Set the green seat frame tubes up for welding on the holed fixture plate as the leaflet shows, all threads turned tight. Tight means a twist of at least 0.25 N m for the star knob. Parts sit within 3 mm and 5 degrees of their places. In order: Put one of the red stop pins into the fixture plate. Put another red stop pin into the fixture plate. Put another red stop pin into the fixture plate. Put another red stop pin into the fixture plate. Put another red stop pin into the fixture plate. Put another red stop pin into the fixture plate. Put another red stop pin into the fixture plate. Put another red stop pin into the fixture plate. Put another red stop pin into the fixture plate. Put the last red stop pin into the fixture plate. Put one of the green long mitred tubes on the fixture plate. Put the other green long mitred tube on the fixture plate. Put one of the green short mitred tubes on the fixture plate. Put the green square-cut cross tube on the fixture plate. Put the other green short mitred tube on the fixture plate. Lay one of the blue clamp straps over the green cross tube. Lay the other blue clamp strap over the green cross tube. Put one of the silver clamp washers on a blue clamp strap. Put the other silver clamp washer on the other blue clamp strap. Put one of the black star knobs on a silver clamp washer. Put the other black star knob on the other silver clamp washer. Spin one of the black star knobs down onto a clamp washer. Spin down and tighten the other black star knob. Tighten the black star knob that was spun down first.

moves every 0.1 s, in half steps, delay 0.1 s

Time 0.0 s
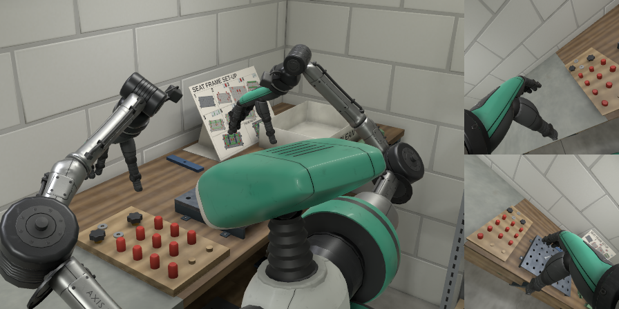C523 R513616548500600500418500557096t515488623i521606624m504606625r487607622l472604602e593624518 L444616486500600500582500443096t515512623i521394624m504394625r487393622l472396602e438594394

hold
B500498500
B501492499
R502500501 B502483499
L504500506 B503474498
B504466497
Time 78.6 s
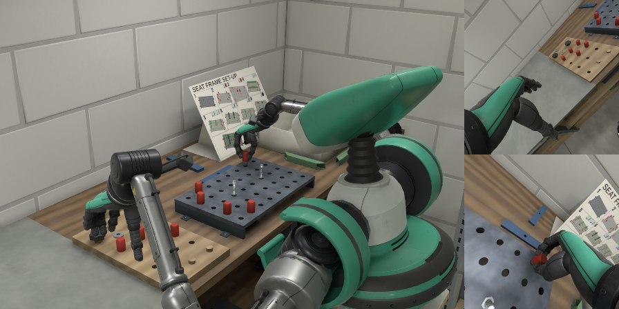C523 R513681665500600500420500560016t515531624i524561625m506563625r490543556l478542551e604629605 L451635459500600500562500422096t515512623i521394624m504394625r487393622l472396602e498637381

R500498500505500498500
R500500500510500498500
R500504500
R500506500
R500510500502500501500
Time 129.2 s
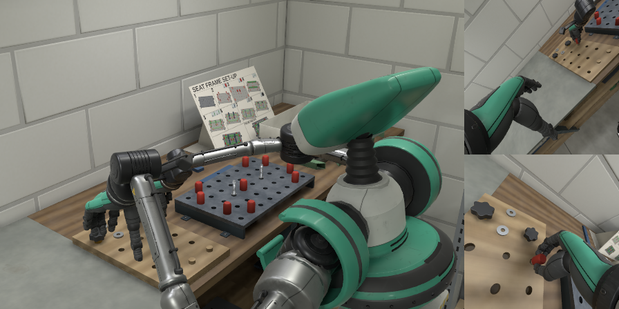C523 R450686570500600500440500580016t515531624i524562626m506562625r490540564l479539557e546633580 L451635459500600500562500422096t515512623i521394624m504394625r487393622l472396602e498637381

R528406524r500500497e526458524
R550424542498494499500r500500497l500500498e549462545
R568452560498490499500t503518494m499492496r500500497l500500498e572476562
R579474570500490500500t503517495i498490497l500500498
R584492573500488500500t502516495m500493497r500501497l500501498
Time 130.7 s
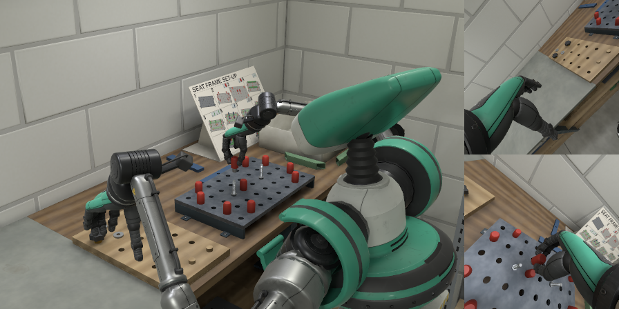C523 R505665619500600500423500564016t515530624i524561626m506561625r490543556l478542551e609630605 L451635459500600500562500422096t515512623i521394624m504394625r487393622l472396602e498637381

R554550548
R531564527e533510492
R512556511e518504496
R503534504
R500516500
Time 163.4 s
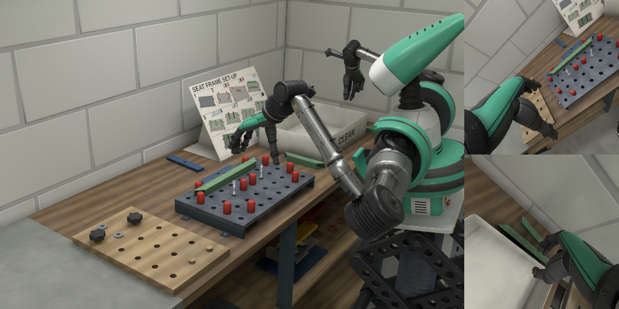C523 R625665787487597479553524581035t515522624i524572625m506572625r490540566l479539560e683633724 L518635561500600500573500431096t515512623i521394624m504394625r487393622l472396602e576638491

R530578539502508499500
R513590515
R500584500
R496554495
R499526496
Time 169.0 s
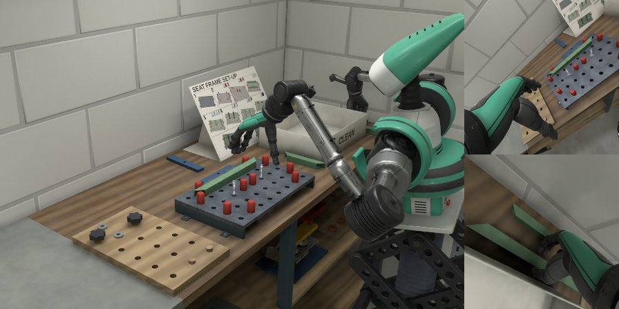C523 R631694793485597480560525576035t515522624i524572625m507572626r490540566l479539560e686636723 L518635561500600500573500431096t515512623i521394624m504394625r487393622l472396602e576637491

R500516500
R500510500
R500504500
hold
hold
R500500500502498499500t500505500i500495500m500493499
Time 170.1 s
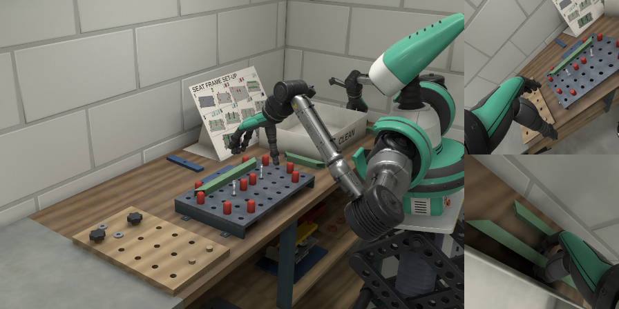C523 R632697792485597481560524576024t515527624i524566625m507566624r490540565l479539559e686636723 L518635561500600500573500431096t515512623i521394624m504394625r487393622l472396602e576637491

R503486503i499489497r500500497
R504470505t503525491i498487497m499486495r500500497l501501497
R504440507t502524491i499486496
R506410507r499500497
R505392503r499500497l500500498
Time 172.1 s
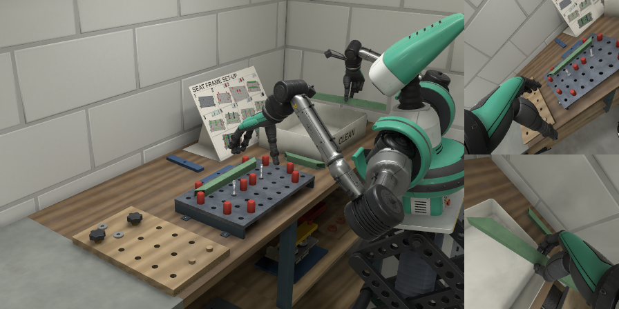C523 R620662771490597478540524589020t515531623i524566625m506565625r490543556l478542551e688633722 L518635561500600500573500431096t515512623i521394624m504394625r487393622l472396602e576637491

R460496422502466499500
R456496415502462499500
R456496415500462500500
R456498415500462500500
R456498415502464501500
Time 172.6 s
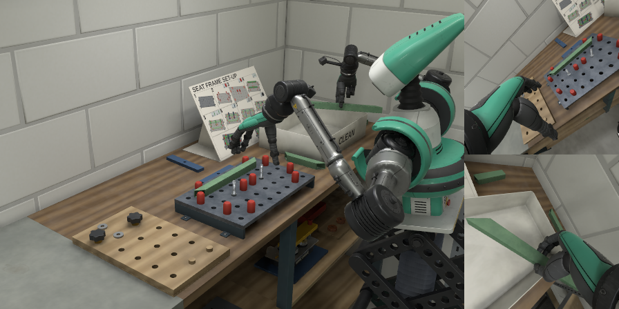C523 R608662750498597477509523597020t515531623i524565625m506565625r490543556l478542551e689633722 L518635561500600500573500431096t515512623i521394624m504394625r487393622l472396602e576637491

R455496413501464502500
R456496415500464500500
R459498420502462499500
R462498428502462499500t502523492m499485493e474496510
R462498430500464500500e470494511 Le499502498
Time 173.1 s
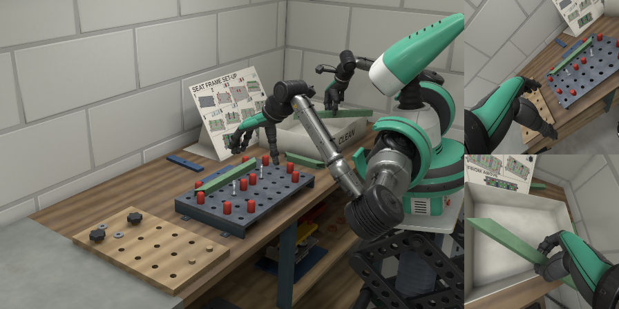C523 R596663728505598480475521595020t515531623i524565625m506565625r490543556l478542551e683633724 L518635561500600500573500431096t515512623i521394624m504394625r487393622l472396602e576637491

R464498427500464500500e464494511
R459500420502468501500e452498514
R453498414502472501500e438494515 Le498502501
R451500408502478501500
R453498406502480501500
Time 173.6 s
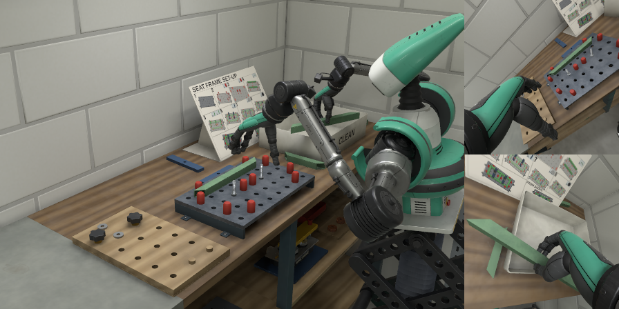C523 R585663707511598484448519583020t515530624i524565625m506565625r490543556l478542551e671632728 L518635561500600500573500431096t515512623i521394624m504394625r487393622l472396602e576638491

R452502404502480501500
R452502404503480503500
R450504404503480503500
R450504404502480501500e402480479
R448502405502480501500e402464467
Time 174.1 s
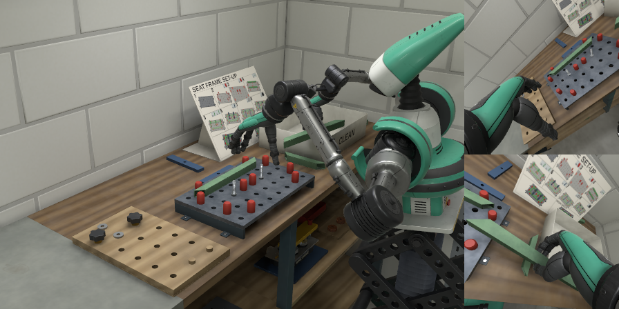C523 R571665681512599489433516573020t515530624i524565625m506565625r490543556l478542551e644631728 L518635561500600500573500431096t515512623i521394624m504394625r487393622l472396602e576638491

R448500405503482503500e404468460
R448500405502486501500e408464452
R447500407501490502500e411464441
R445498408501492502500e416474437
R445500408
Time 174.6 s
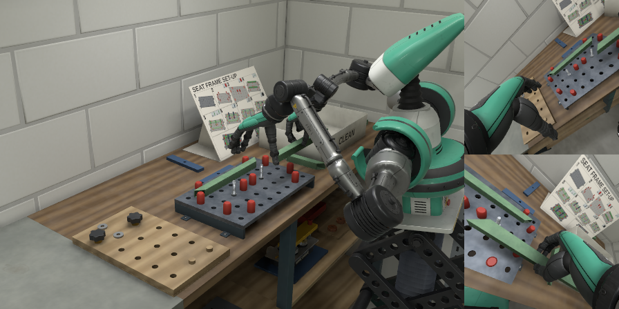C523 R556666655512599493424513563020t515530624i524565625m506565625r490543556l478542551e618622717 L518635561500600500573500431096t515512623i521394624m504394625r487393622l472396602e576638491

R443498408498496501500
R444498410498496501500e435488421
R446498410499496502500e445470414
R445498408499496502500e453472414
R444502410499494502500e454492409
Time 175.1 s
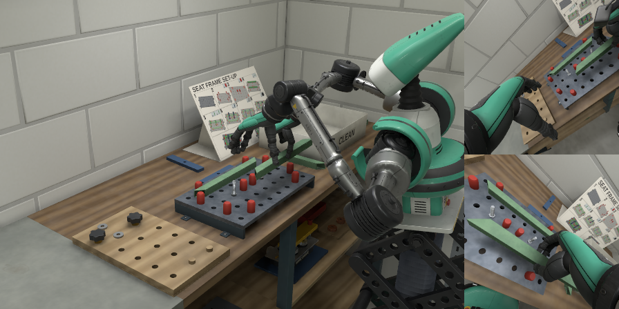C523 R541667631513599494421514560020t515530624i524565625m506565625r490543556l478542551e598617696 L518635561500600500573500431096t515512623i521394624m504394625r487393622l472396602e576638491

R446508416e461502413
R460528437
R476542461500498500500
R490536486
R496516499499500502500e497520503
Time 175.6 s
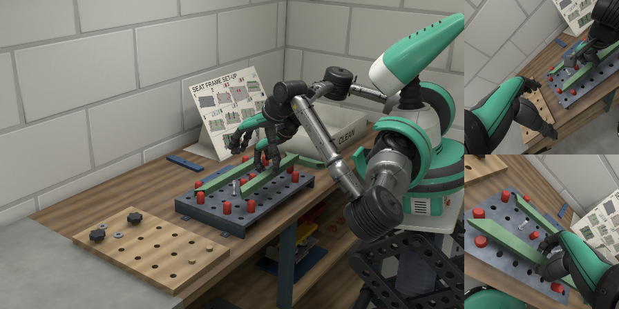C523 R530674613513599495419514558020t515530624i524565625m506565625r490543556l478542551e588619676 L518635561500600500573500431096t515512623i521394624m504394625r487393622l472396602e576638491

R501504502e497518505
Re499508502
R500498500
hold
hold
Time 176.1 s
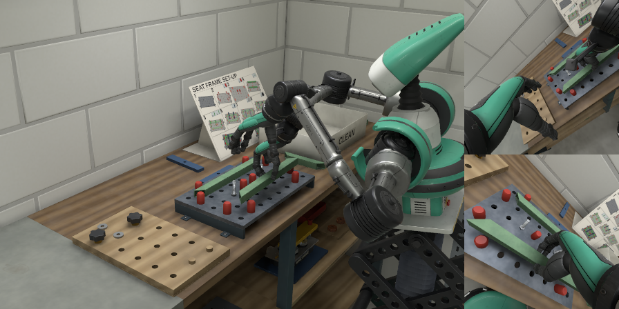C523 R529676613512599494419513558020t515530624i524565625m506565625r490543556l478542551e588622676 L518635561500600500573500431096t515512623i521394624m504394625r487393622l472396602e576638491

hold
hold
hold
R502496501
hold
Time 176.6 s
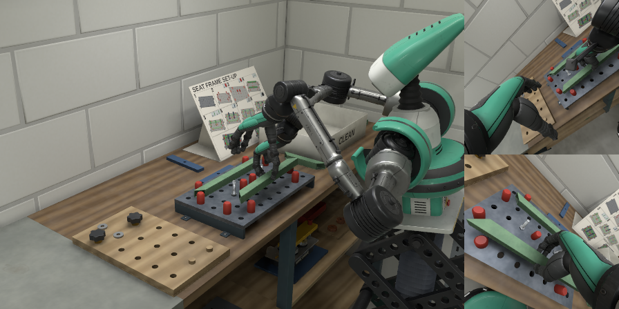C523 R529676613512599494419513558020t515530624i524565625m506565625r490543556l478542551e588622676 L518635561500600500573500431096t515512623i521394624m504394625r487393622l472396602e576638491

hold
hold
R500498500
R499500498496502499500
R499504498
R500506500
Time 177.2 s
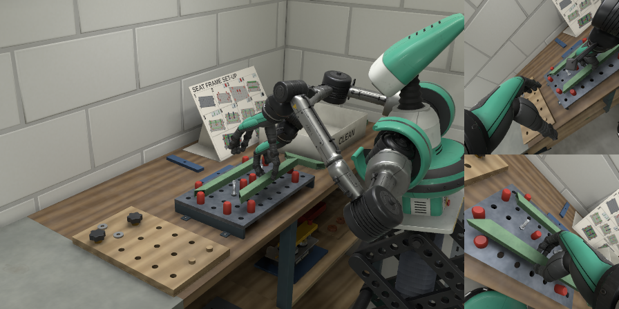C523 R529676613512599493420514558020t515530624i524565625m506565625r490543556l478542551e588623676 L518635561500600500573500431096t515512623i521394624m504394625r487393622l472396602e576638491

R501508502498500501500
R500508500
R500506500
R502506499
R502508499
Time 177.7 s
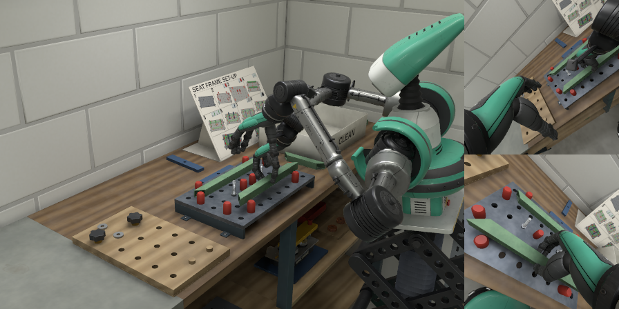C523 R529679613512599491420515558020t515530624i524565625m506565625r490543556l478542551e588624677 L518635561500600500573500431096t515512623i521394624m504394625r487393622l472396602e576638491

R502508499
R502508499
R502508499
R502508499t501523492i497486496m500485493
R502506499
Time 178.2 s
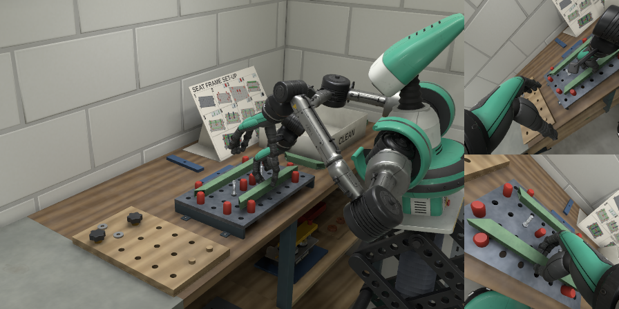C523 R529682613512599491420515558020t515530624i524565625m506565625r490543556l478542551e587626677 L518635561500600500573500431096t515512623i521394624m504394625r487393622l472396602e576638491

R502506499
R502508499
R502508499
R502508499
R502504499
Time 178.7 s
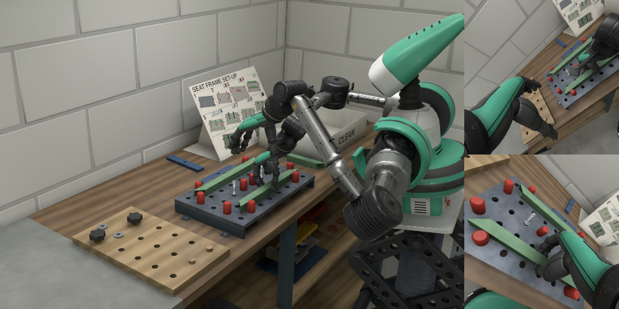C523 R529685613512599491420515558020t515530624i522564625m507564624r490543556l478542551e587627677 L518635561500600500573500431096t515512623i521394624m504394625r487393622l472396602e576638491

R502500499e500508500
hold
hold
hold
R502500499t501513496i499494498m500493497
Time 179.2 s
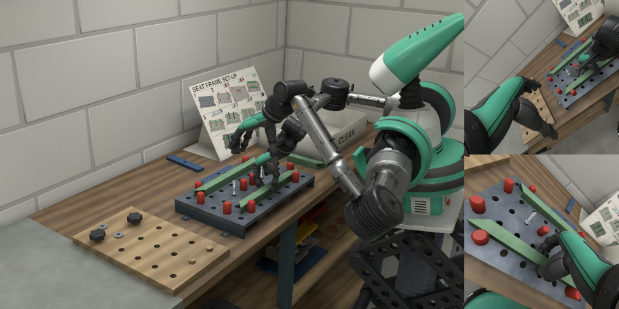C523 R529686613512599491420515558020t515529624i522564625m507564624r490543556l478542551e587629677 L518635561500600500573500431096t515512623i521394624m504394625r487393622l472396602e576638491

Rt500499500i500499500m500499500
R502498499i500501500m500501500
R502494499t500498500i500501500m500501500
R502482499t500498500i500502500m500502500
R502464499t500497500i500502500m500502500
R504440505t500495500i500505500m500505500r500498504l500499503
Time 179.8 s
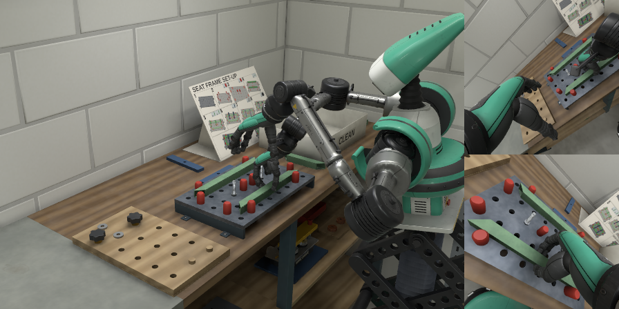C523 R530684613512599491420515558025t515527624i522567625m507567625r490543556l478542551e587628677 L518635561500600500573500431096t515512623i521394624m504394625r487393622l472396602e576638491

R507426515i501505500e510456512
R513438529499490498500i501503500r500498507l501498506e518456532
R518462540501478498500m499501500r500500504l500499504
R519482549499468496500r500500504l500500503
R522496552499464496500l500500502
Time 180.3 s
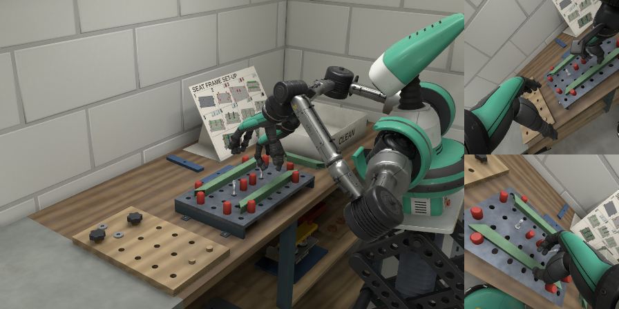C523 R532670619513599492416515552035t515522624i523572625m507572625r490541562l478540556e591620684 L518635561500600500573500431096t515512623i521394624m504394625r487393622l472396602e576638491

R526500557499464496500r500500502
R527500561501464496500r500500502
R528500565501462496500l501500501
R528500565499462496500r500499501e554512567
R528500565498464494500e556512562
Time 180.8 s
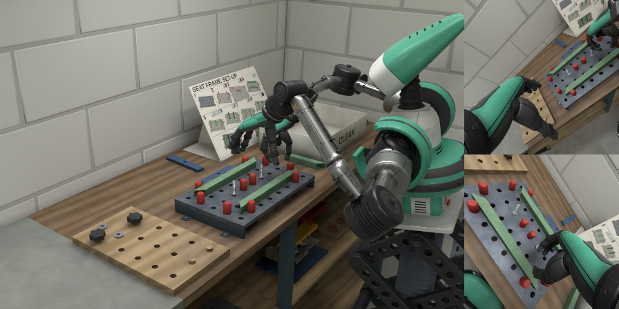C523 R539669635518598497404518520035t515522624i523572625m506572625r490541565l478540558e602623703 L518635561500600500573500431096t515512623i521394624m504394625r487393622l472396602e576638491

R528498565498464494500r500499501l500499501e556514554
R528500565499462496500e556514548
R527500563501462496500
R527500563501462496500
R528498565501462496500
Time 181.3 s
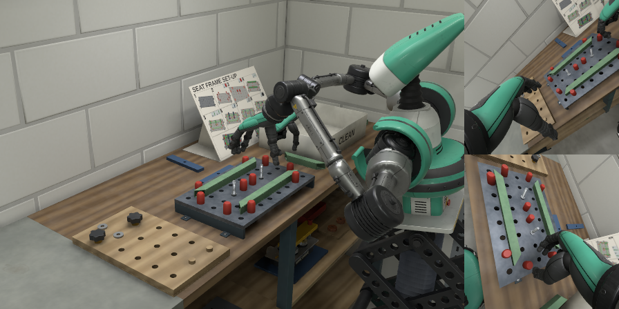C523 R547669652521598503403521486035t515522624i523572625m506572625r490540566l479539559e618627717 L518635561500600500573500431096t515512623i521394624m504394625r487393622l472396602e576638491

R528500565501464498500
R528500565503464497500
R530500564503462495500
R529498562503462495500
R527498561501462496500
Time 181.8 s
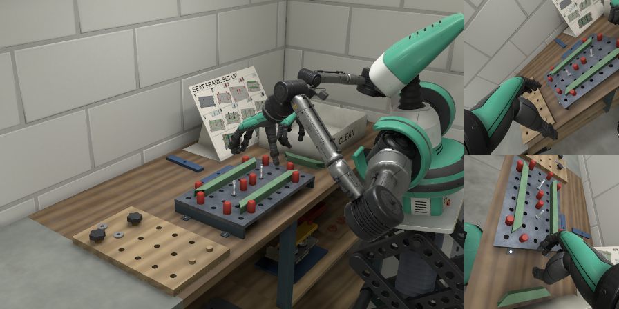C523 R555669670521597513415524454035t515522624i523572625m506572625r490540566l479539559e632631725 L518635561500600500573500431096t515512623i521394624m504394625r487393622l472396602e576638491

R526500557501462498500e534502511
R523502547503462497500
R518508540503464497500
R517524541501472498500
R520544544501482498500
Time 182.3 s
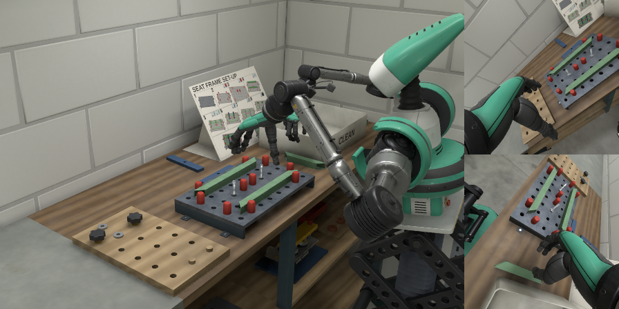C523 R562670685517596521436527428035t515522624i523572625m506572625r490540566l479539559e641633727 L518635561500600500573500431096t515512623i521394624m504394625r487393622l472396602e576638491

R515562535
R508570519
R502558506
R500536500
R499518498
